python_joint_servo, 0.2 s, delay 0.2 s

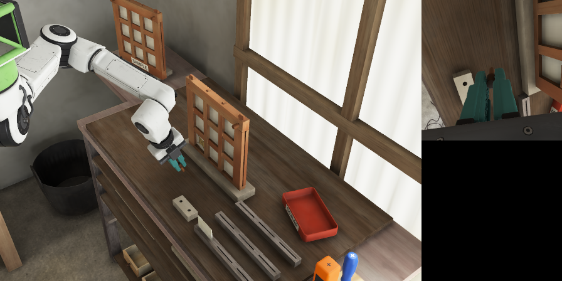R joints -31 88 110 116 -57 -65 18, 730 -178 986, 34 -14 -93, 85 -37 37, 11. Torso joints 547. Base. Camera -144 -819 1980, 66 40 -64, 51 -86 0
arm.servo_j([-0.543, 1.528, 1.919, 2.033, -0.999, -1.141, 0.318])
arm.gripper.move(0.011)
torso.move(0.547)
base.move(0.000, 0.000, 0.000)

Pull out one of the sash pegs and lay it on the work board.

arm.servo_j([-0.402, 1.466, 1.951, 1.828, -1.293, -1.197, 0.475])
arm.gripper.move(0.000)
torso.move(0.548)
